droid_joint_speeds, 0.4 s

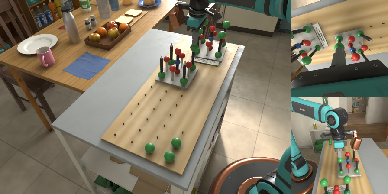R joints 35 -1 101 0 79 -35, 538 -339 180, 1 -1 -100, 1 100 -1, 0. Camera 288 502 689, 39 -61 -69, -88 -47 -7

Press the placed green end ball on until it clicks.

[-0.03, -0.05, -0.10, 0.00, 0.14, 0.03, 1.00]
